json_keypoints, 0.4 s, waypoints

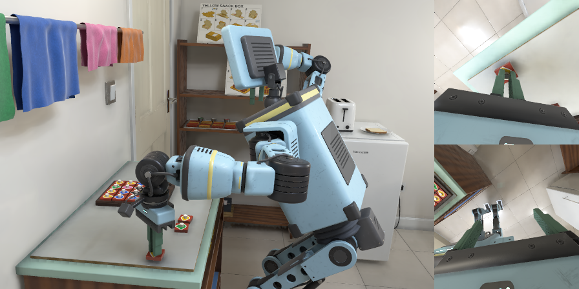R 311 -300 1133, 0 0 -100, 0 -100 0, 110. L 208 675 898, 0 0 -100, 90 -44 0, 10. Base. Camera -266 1342 1392, 41 -87 -27, -90 -43 3
{"right": {"points": [310.8, -299.8, 1252.9, 310.8, -234.8, 1132.9, 310.8, -364.8, 1133.0]}, "left": {"points": [207.6, 675.3, 1018.2, 221.5, 668.5, 898.3, 194.1, 681.8, 898.2]}, "base": [0.0, 0.0, 0.000]}

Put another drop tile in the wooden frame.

{"right": {"points": [310.7, -300.1, 1253.0, 310.7, -235.1, 1133.0, 310.8, -365.1, 1133.0]}, "left": {"points": [243.5, 611.2, 1053.5, 251.3, 604.4, 933.5, 236.6, 617.9, 933.4]}, "base": [0.2, -0.4, 0.000]}
